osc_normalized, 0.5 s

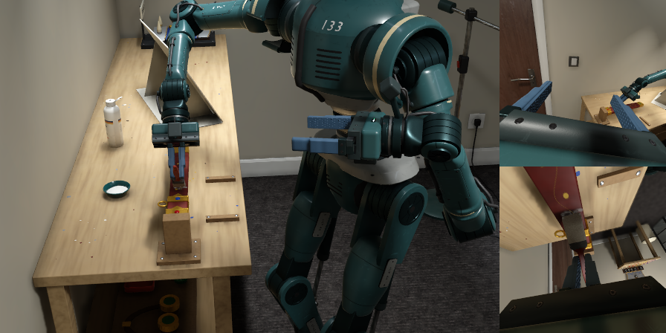R 397 -153 156, 34 62 -71, -88 47 0, 10. L 366 309 436, 67 -74 -7, -74 -66 -13, 110. Base. Camera 942 1068 890, -46 -75 -48, -85 53 -2

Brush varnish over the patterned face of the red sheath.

[-0.026, -0.042, 0.001, 0.000, 0.000, 0.000, 1.00, 0.000, 0.000, 0.000, 0.000, 0.000, 0.000, -1.00, 0.000, 0.000, 0.000]
